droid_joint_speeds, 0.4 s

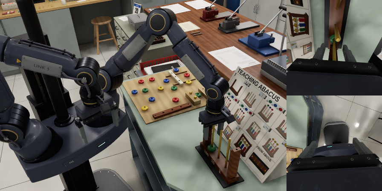R joints -56 22 -10 107 -11 67 52, 308 16 1040, 0 0 -100, 0 -100 0, 110. L joints 25 34 -2 91 -23 48 -32, 460 421 857, 0 0 -100, -35 -94 0, 52. Torso joints 504. Base. Camera 927 -244 1613, -67 48 -57, 63 77 -9

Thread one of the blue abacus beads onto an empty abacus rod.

[0.00, 0.00, 0.00, 0.00, 0.00, 0.00, 0.00, 0.00, -0.07, -0.25, 0.02, -0.06, 0.07, 0.32, 0.01, 0.53, 0.000, 0.000, 0.000, 0.000]
